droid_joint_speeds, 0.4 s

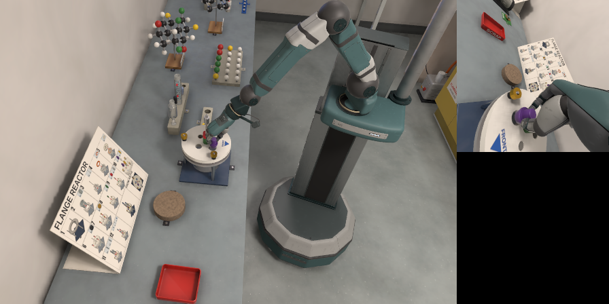R joints 55 30 114 -6 -23, 390 -462 191, -12 -23 -96, 81 -59 4, 8, tips 16 30 124, 15 62 125, 7 45 63. Torso joints 700. Base. Camera 1262 -127 1173, -64 -20 -74, -35 93 5

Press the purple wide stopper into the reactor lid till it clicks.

[0.01, 0.08, 0.00, -0.08, 0.00, 1.00, 0.000, 0.000, 0.000, 0.000, 0.000, 0.000, 0.000, 0.000, 0.000, 0.000, 0.000, 0.000, 0.000]
